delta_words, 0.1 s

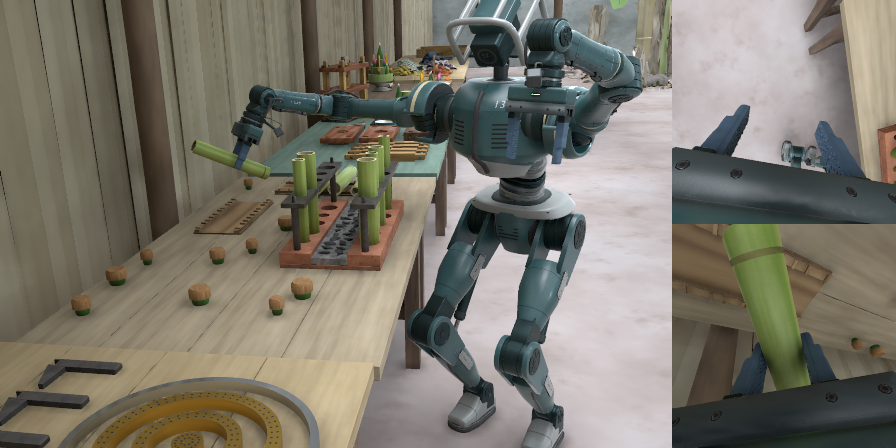R -314 426 2009, -42 88 -19, 42 0 -91, 39. L 345 275 1247, -13 98 -12, -76 -2 65, 77. Base. Camera 1350, -1 30 95, 100 5 0

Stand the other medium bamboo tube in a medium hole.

R right 9 up 21 near 16 tipnear 3 ccw 7 tipleft 5 close 38 L right 0 B500500500
